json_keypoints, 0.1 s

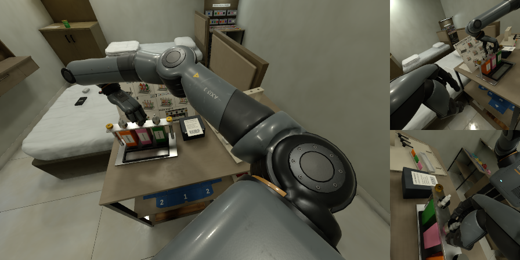R 594 -108 172, 0 0 -100, -95 -32 0, 30, tips 17 23 124, 26 71 125, 6 69 125, -13 40 66. L 616 356 304, -16 -30 -94, -68 72 -12, 12, tips 17 -26 124, 25 -67 125, 6 -44 75, -13 -40 66. Base. Head -38 48. Camera 112 -48 565, 53 -41 -74, -62 -79 0
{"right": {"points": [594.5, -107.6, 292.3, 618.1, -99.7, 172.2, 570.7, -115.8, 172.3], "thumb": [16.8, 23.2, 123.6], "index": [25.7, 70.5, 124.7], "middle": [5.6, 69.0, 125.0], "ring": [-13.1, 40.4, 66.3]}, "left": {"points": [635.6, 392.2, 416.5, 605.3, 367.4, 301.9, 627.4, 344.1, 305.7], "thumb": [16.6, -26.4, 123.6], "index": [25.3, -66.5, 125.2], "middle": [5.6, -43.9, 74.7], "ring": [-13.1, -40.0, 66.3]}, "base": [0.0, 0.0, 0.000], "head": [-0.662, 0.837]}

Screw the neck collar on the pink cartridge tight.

{"right": {"points": [594.9, -108.8, 292.1, 611.1, -108.9, 172.1, 578.6, -109.0, 172.1], "thumb": [17.8, 34.4, 120.7], "index": [25.7, 65.5, 123.7], "middle": [5.6, 64.0, 122.2], "ring": [-13.1, 40.4, 63.4]}, "left": {"points": [635.9, 391.7, 416.7, 605.6, 367.0, 302.1, 627.6, 343.7, 305.9], "thumb": [17.4, -26.3, 123.6], "index": [25.6, -65.7, 125.2], "middle": [5.6, -43.4, 74.9], "ring": [-13.2, -40.0, 66.1]}, "base": [-0.1, 0.0, 0.000]}
